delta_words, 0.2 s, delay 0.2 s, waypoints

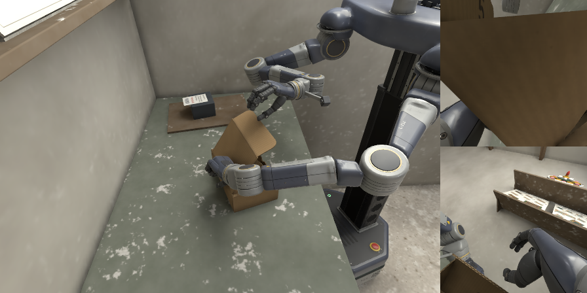R 73 446 690, -76 50 -41, -44 -87 -24, 43, tips 15 17 124, 23 76 125, 6 76 125, -10 40 66, -22 39 60. L -65 654 617, -42 88 21, 19 31 -93, 24, tips 15 -27 125, 23 -66 125, 6 -66 125, -10 -40 66, -22 -39 60. Base. Camera 1575, -5 64 77, 100 9 0

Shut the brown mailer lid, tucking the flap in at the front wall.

R right 19 down 52 away 6 tipnear 2 ccw 4 tipleft 3 close 1t500500500i500500500m500500500r500500499l500500500 L right 1 down 1 away 1 tipaway 0 close 1t500499499i501500500m500500500r500501499l501500500 B500500500
